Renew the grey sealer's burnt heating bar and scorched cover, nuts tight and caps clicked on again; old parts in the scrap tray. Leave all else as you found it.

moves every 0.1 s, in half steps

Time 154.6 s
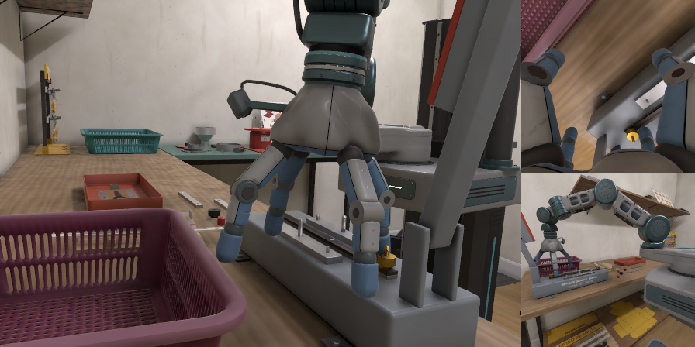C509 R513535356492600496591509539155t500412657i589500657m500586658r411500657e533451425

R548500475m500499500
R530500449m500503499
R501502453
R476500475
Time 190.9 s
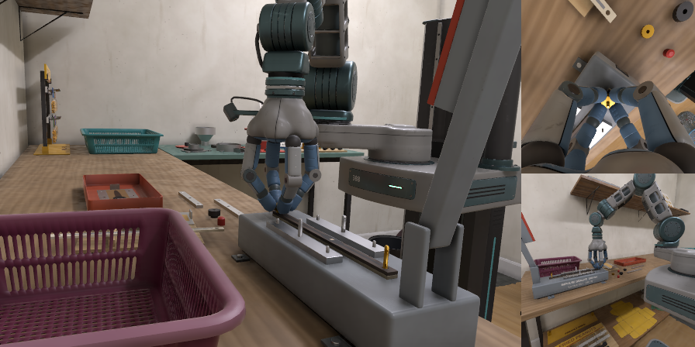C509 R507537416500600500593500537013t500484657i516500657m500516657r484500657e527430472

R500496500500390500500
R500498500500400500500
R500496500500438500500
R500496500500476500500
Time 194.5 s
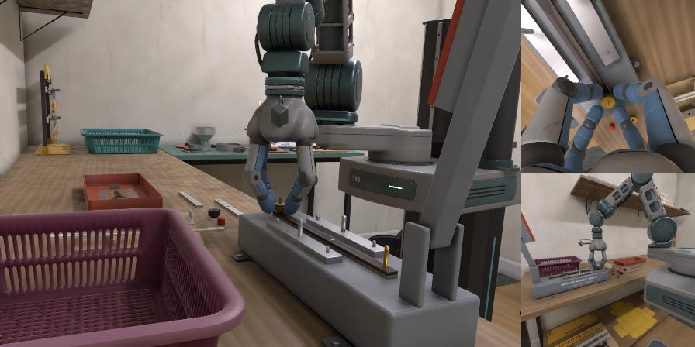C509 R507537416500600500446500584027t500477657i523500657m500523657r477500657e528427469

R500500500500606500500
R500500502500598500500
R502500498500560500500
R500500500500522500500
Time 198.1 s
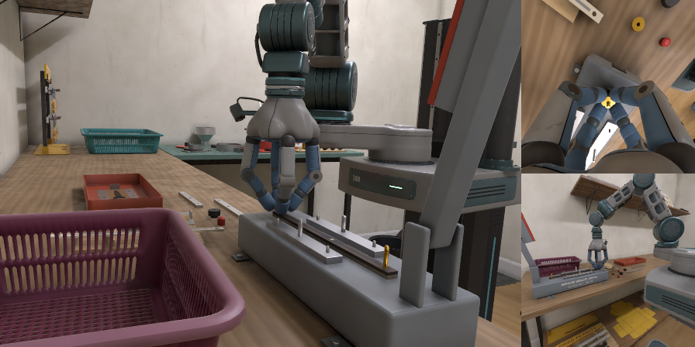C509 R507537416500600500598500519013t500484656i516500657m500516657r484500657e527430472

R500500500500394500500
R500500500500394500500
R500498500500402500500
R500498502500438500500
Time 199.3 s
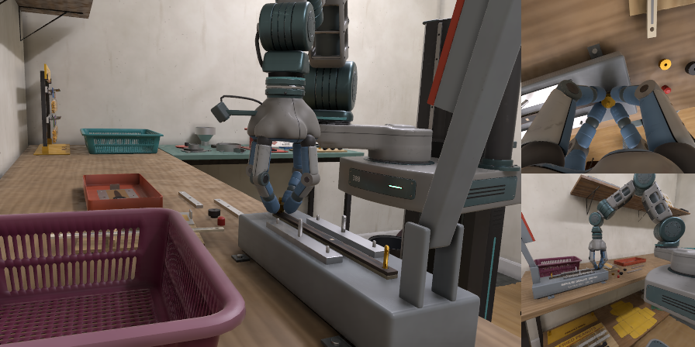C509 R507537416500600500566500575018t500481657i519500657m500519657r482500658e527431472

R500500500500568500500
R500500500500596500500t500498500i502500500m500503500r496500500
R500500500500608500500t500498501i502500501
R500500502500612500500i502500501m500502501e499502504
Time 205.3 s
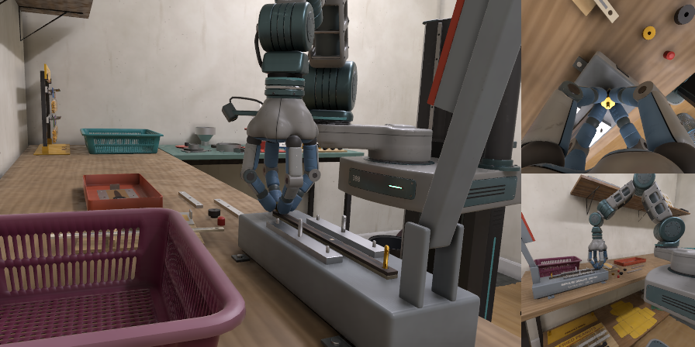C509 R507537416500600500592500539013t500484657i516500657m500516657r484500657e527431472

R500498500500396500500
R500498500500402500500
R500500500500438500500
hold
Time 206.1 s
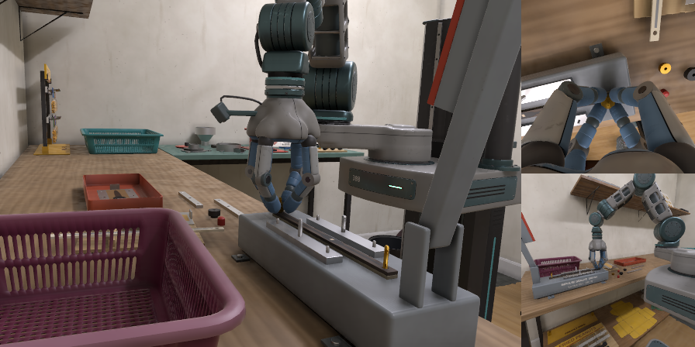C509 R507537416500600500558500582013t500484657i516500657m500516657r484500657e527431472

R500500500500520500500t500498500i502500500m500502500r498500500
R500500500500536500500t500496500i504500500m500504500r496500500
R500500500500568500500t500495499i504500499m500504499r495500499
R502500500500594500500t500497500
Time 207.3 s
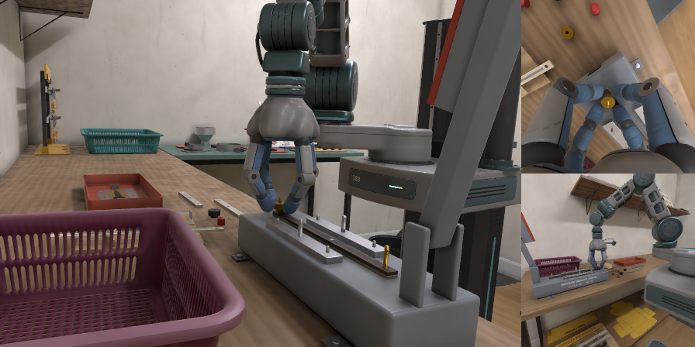C509 R507537416500600500547500412026t500477657i523500657m500523657r477500657e527429471

R500500500500610500500
R500500500500610498500e498504502
R500500500500610498500
R500500502500610500500
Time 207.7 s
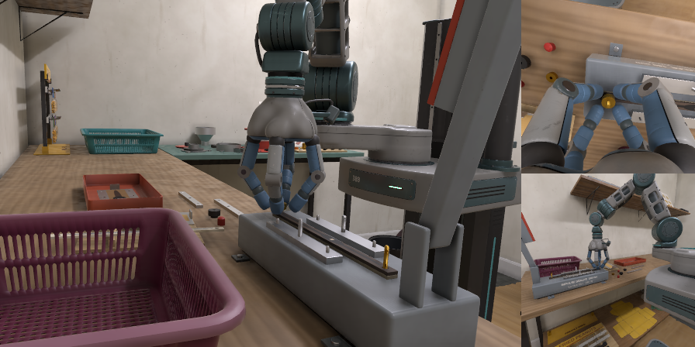C509 R507537416500600500467500406027t500477657i523500657m500523657r477500657e527429471

R500500500500610500500
R500500500500610500500
R500498500500610500500
R500498500500610500500
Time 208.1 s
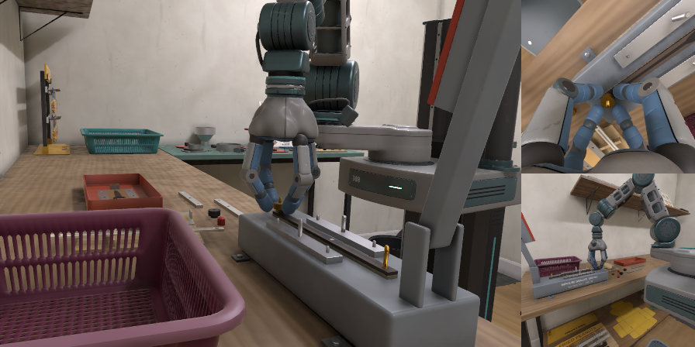C509 R507537416500600500408500460027t500477657i523500657m500523657r477500657e528428470

R500500500500610500500
R500500500500610500500
R500500500500610500500
R500500500500610500500e498500502
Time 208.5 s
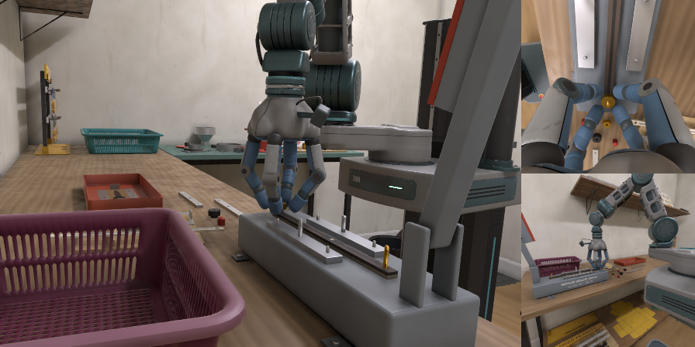C509 R507537416500600500405500531027t500477657i523500657m500523657r477500657e528428469

R500500500500610500500
R500500502500610500500
R500500498500610500500
R500500500500604500500
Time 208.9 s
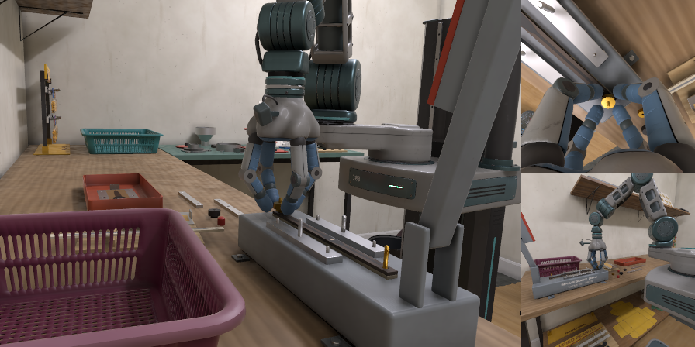C509 R507537416500600500467500594027t500477657i523500657m500523657r477500657e528427469

R500498502500566500500
hold
R500500500
hold
Rt500505500i495500500m500496500r504500500
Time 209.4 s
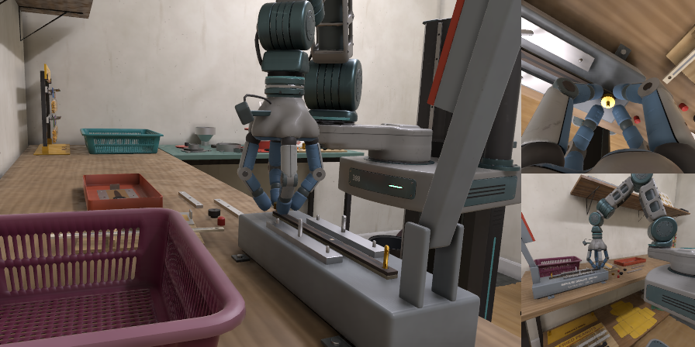C509 R507537416500600500486500599027t500477657i523500657m500523657r477500657e528427469

R500500500500496500500
R500500500500492500500t500505500i495500500m500496500r504500500
R500500500500484500500t500505500i495500500m500496500r504500500
R500500500500474500500t500505500i495500500m500496500r504500500
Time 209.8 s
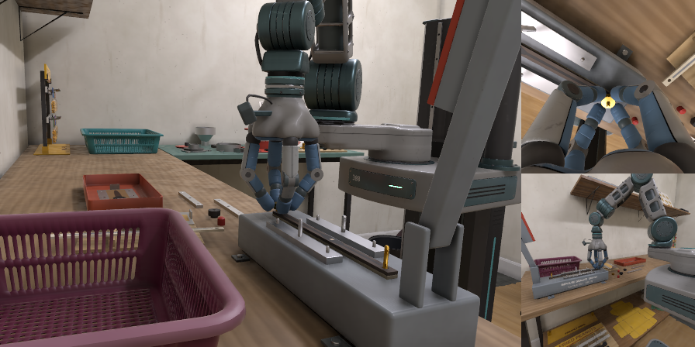C509 R507537416500600500479500598017t500483658i518500658m500519657r481500657e528427469

R500500500500442500500t500501500i499500500m500498500r504500500
R500500502500408500500t500504498i495500497m500495498r504500498
R500500502500392500500t500508495i488500493m500489494r511500494
R500500500500388500500t500513493i481500490m500483490r517500490
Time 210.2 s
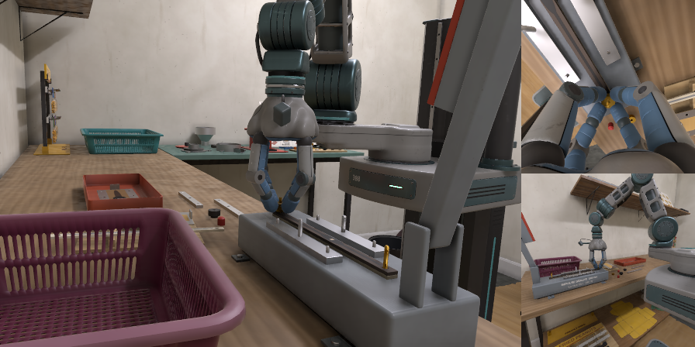C509 R507537416500600500428500569014t500484658i517500657m500517657r483500657e528427469

R500500500500388500500i482500490m500483490
R500498500498388500500
R500498500500388500500m500484491e496510509
R500498500500388500500
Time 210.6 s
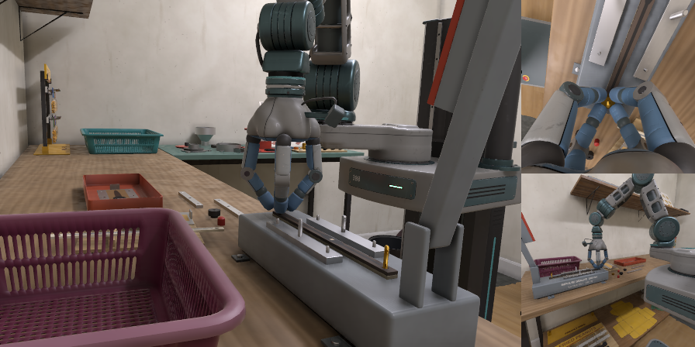C509 R507537416500600500400500493013t500484657i516500657m500516657r484500657e528428470

R500498500500388500500
R500498500500388500500
R500498500500390500500
R500498500500390500500
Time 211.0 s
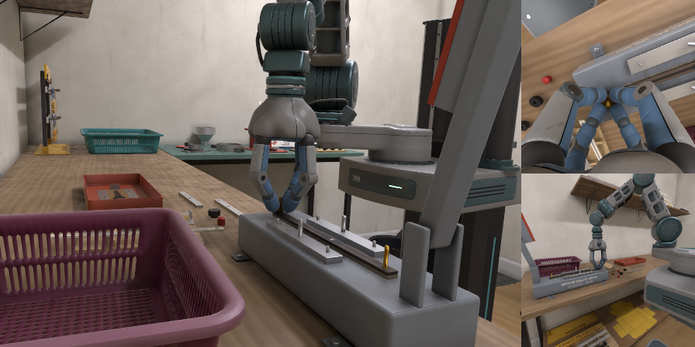C509 R507537416500600500438500421013t500484657i516500657m500516657r484500657e527429471

R500498500500388500500
R500498500500388500500
R500498500500388500500
R500498500500388500500
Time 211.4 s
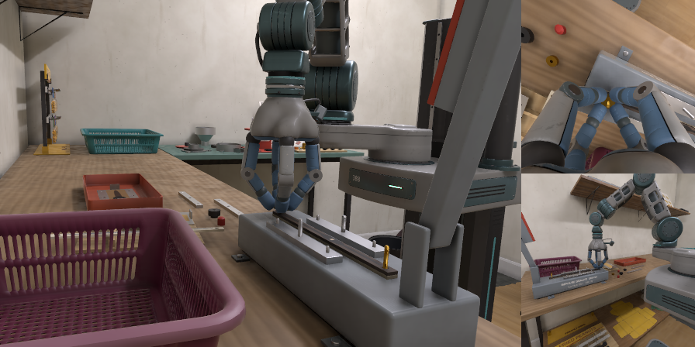C509 R507537416500600500506500400013t500484657i516500657m500516657r484500657e527429471

R500498500500388500500
R500498500500388500500
R500498500500388500500
R500498500500390500500
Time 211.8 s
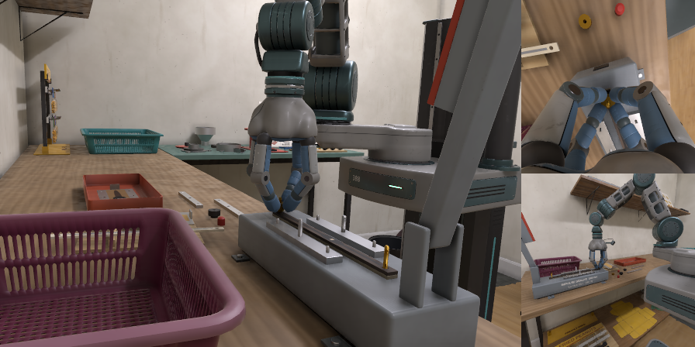C509 R507537416500600500584500446013t500484657i516500657m500516657r484500657e527430471

R500498500500390500500
R500498500500388502500
R500498500500388502500e502506509
R500498500500388500500
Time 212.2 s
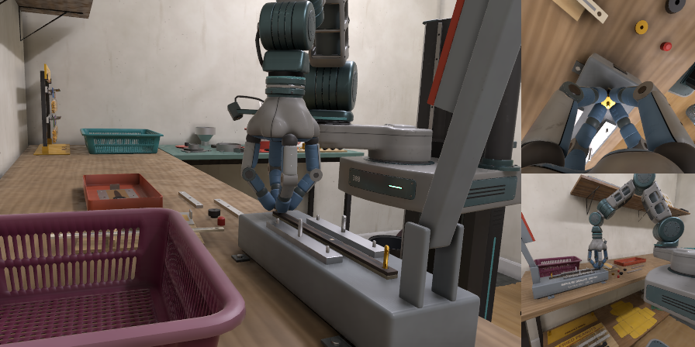C509 R507537416500600500597500526013t500484657i516500657m500516657r484500657e527430472

R500498500500388498500
R500498500500396500500
R502498500498436500500
R502498500500476500500
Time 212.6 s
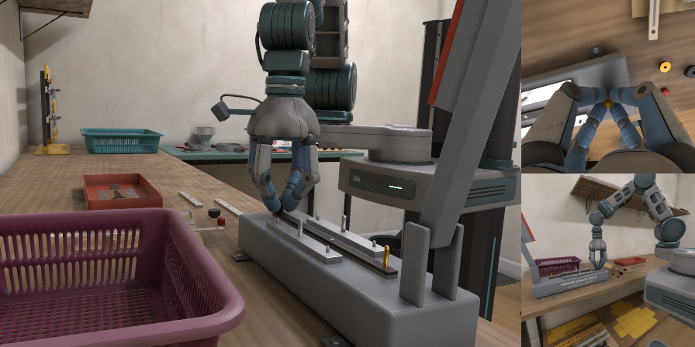C509 R507537416500600500558500582013t500484657i516500657m500516657r484500657e527431472

R500498500500496500500
hold
Rt500509496i487500494m500488494r512500494
R500498500500504500500t500503499i496500498m500496498r504500498
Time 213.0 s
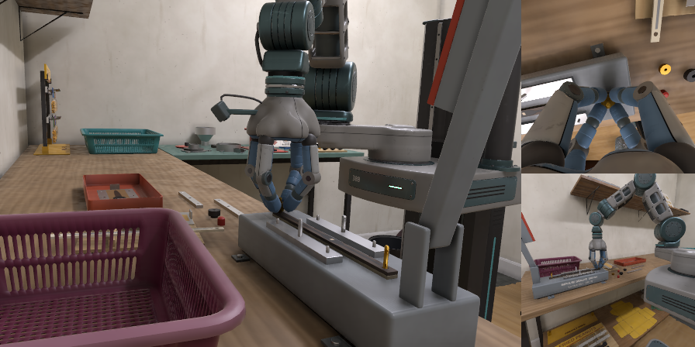C509 R507537416500600500556500583013t500484657i516500657m500517657r484500657e527431472

R500498500500510500500t500499500i501500500m500501500r499500500
R500498500500522500500t500497500i503500500m500503500r497500500
R502498500500536500500t500495500i505500500m500505500r495500500
R502500500500564500500t500493500i506500500m500506500r494500500
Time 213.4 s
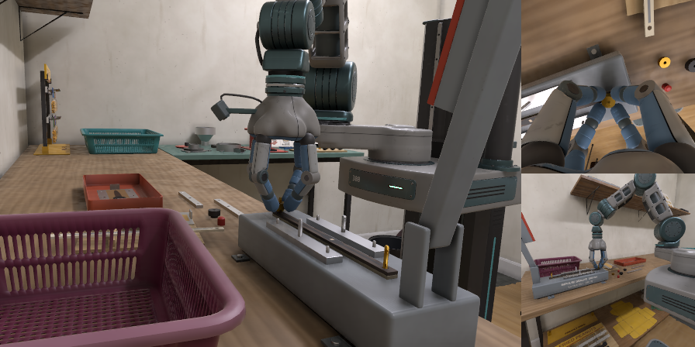C509 R507536416500600500569500573019t500481658i519500658m500520657r481500657e527430472

R500500502500592500500t500495500m500504500r496500500
R498500502500604500500i502500500
R500500500500606500500
R500500498500608500500
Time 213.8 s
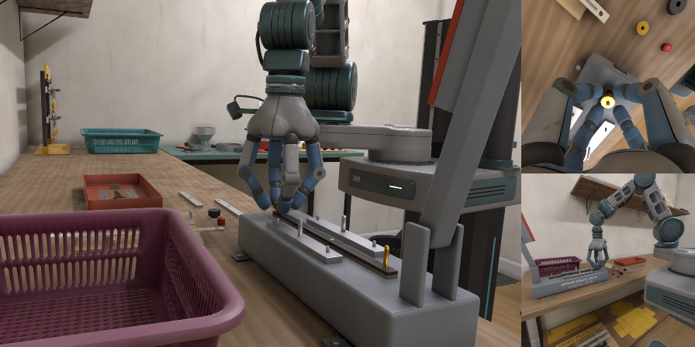C509 R507536416500600500600500508028t500476658i523500658m500524657r477500657e527430472

R500500500500608500500
R500500500500606498500e498502502
R500500500500606498500
R500500502500606500500
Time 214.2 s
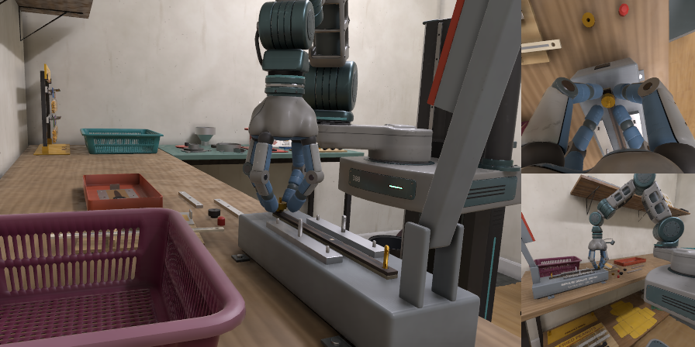C509 R507536416500600500575500434028t500476658i523500658m500524657r477500657e527430472

R500500500500608500500
R500500500500608500500
R500500500500606500500
R500500498500606500500
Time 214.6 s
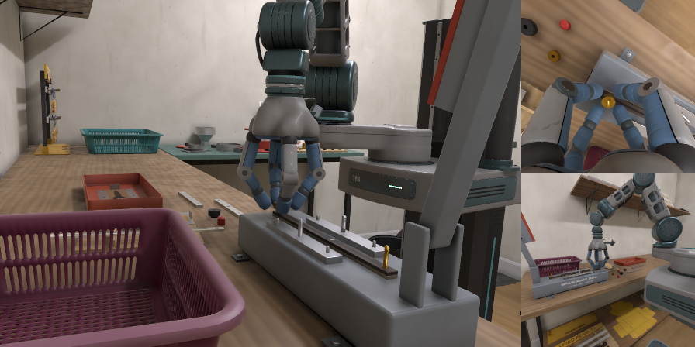C509 R507536416500600500505500400028t500476658i523500658m500524657r477500657e528429471

R500500500500608500500
R500500502500606500500e500502502
R500500500500606500500
R500500500500606498500
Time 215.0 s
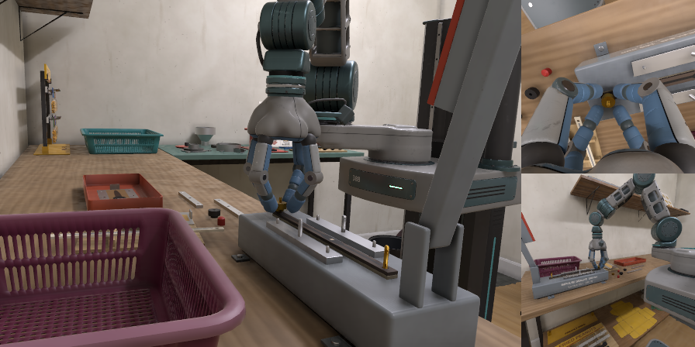C509 R507536416500600500432500427028t500476658i523500658m500524657r477500657e528429471

R500500500500606500500
R500500500500608500500
R500500500498608500500
R500502500500606500500
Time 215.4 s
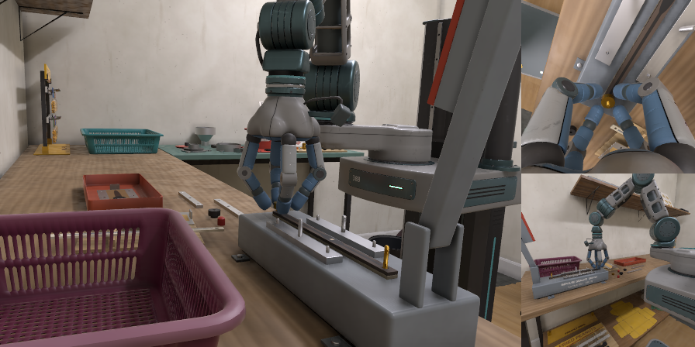C509 R507536416500600500400500498028t500476658i523500658m500524657r477500657e528428470

R500500500500606500500
R500500500500606500500
R500500502500608500500e500500502
R500500500500608500500
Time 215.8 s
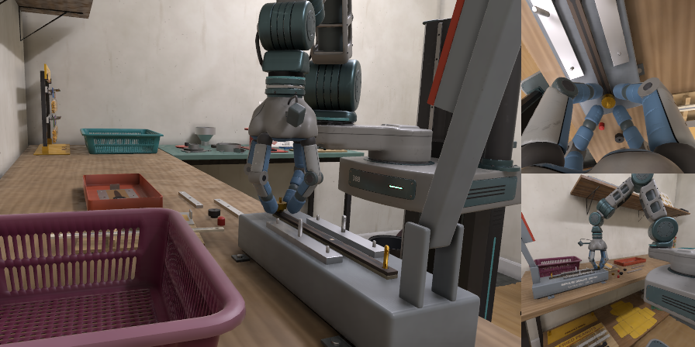C509 R507537416500600500429500570028t500476658i523500658m500524657r477500657e528428469

R500500500500600500500
R500500498500562500500
hold
hold
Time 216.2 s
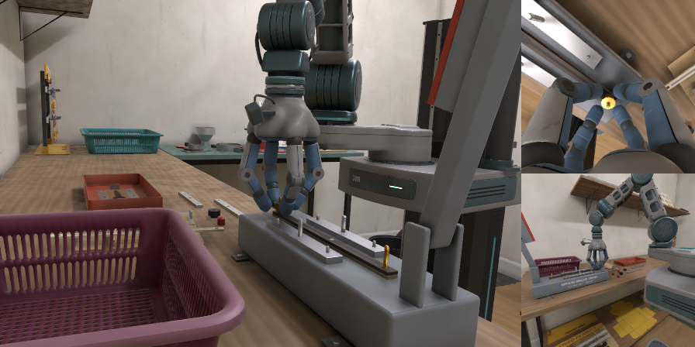C509 R507537416500600500470500595028t500476658i523500658m500524657r477500657e528427469

hold
R500500500500496500500t500505500i495500500m500496501r504500501
R500500502500492500500
R500500500500484500500t500505500i495500500m500496500r504500500
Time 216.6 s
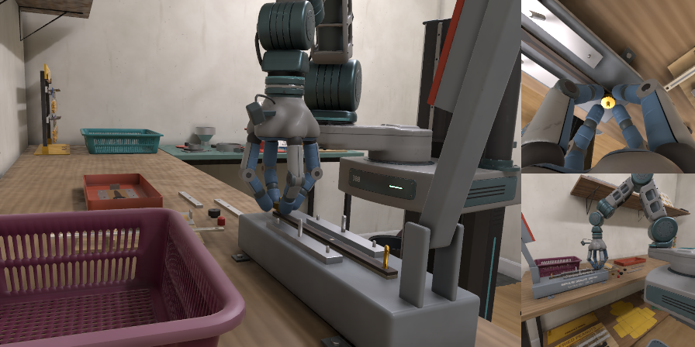C509 R507537416500600500467500594022t500480658i520500658m500521658r479500658e528427469

R500500500500474500500t500505500i495500500m500494500r505500500
R500500500500444500500t500505500i495500500m500494500r506500500
R500500500500412500500t500501500i499500500r501500500
R500500500500398500500t500505497i493500496m500494496r507500496
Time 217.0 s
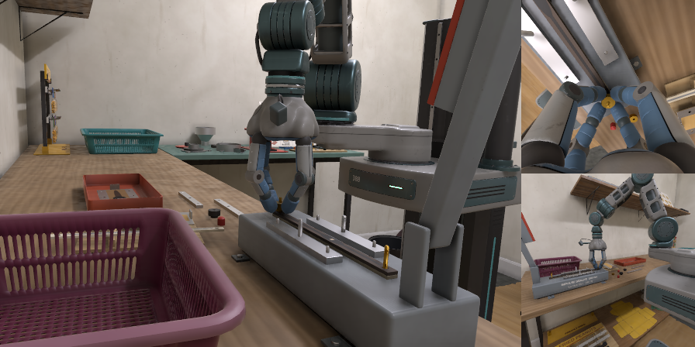C509 R507536416500600500432500573017t500482659i518500659m500518659r482500659e528427469

R500500500500396500500t500509495i486500492m500487492r513500492
R500500500500396500500t500513493i480500489m500482489r519500489
R500500502500396500500i482500490r518500490
R500498502500394500500
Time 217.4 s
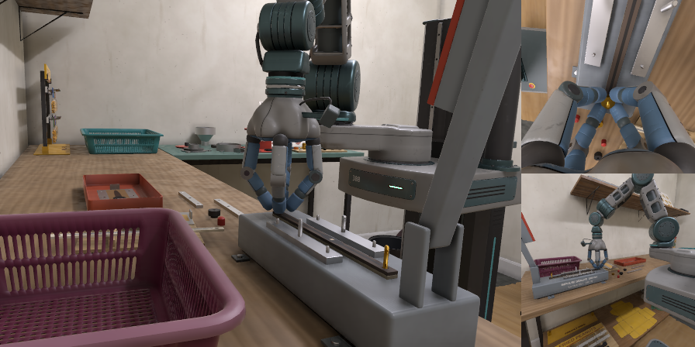C509 R507537416500600500400500504014t500484657i516500657m500517657r483500657e528428470

R500498500500394500500
R500498500500396500500
R500498500500396500500e497508507
R500498500500396500500
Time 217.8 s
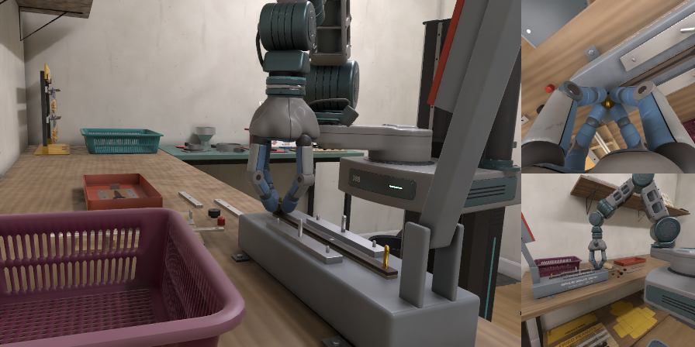C509 R507537416500600500426500432014t500484657i516500657m500517657r483500657e528429471

R500498500500394500500
R500500500500394500500
R500498500500396500500
R500498500500396500500
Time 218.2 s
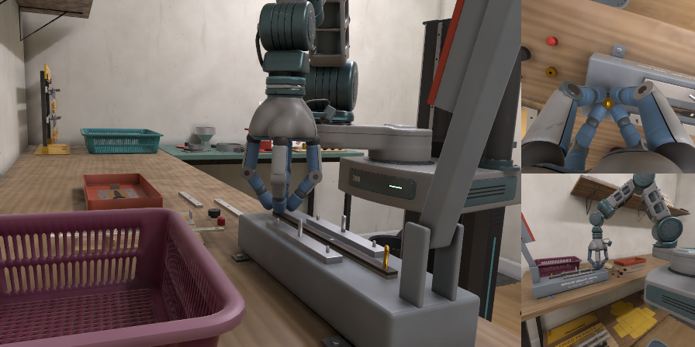C509 R507537416500600500496500400014t500484657i516500657m500517657r483500657e527429471

R500500500500396500500
R500498500500394500500
R500500500500394500500
R500500500500396500500
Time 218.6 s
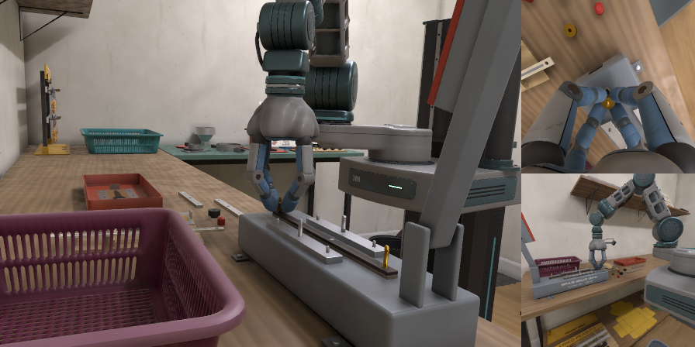C509 R507537416500600500568500427014t500484657i516500657m500517657r483500657e527430472

R500500500500396500500
R500500500500396500500
R500500500500396500500
R500498500500394502500
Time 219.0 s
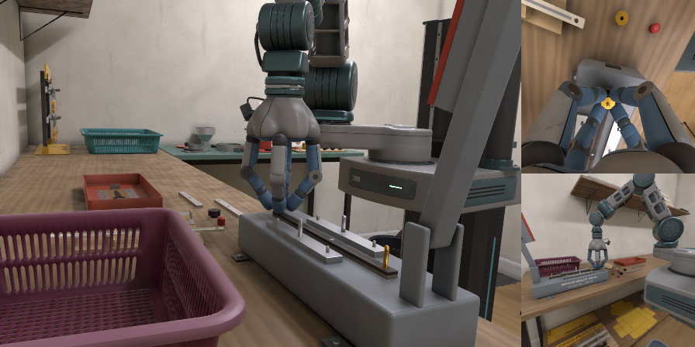C509 R507537416501600500599500486014t500484657i516500657m500517657r483500657e527430471

R500496500500394502500
R500496500500396500500e500504508
R500496500500404500500
R500498500500438500500
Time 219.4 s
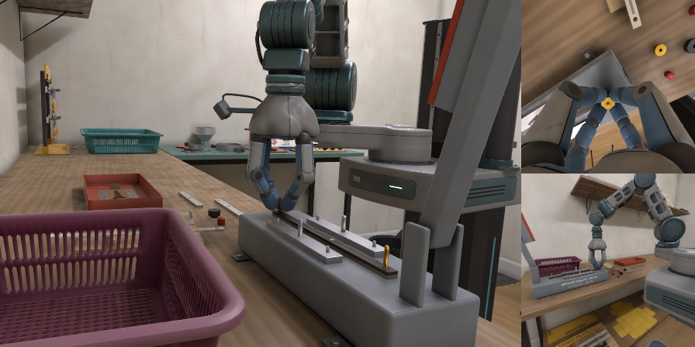C509 R507536416500600500575500566013t500484657i516500657m500517657r483500657e527430473

hold
R500500500
hold
R500496500
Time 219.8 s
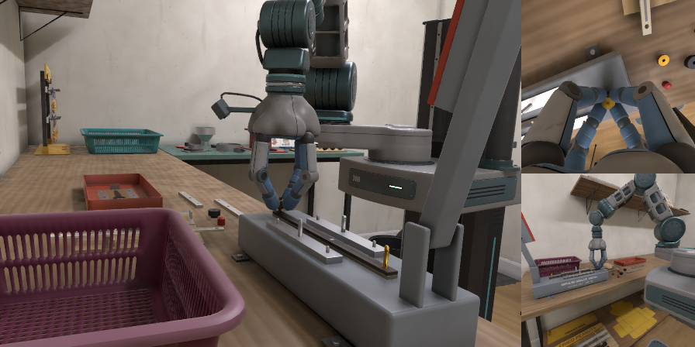C509 R507536416500600500568500573013t500484657i516500657m500517657r483500657e527430473

R500484500
R500472502500502500500
R494462511500516500500
R484460521500534500500
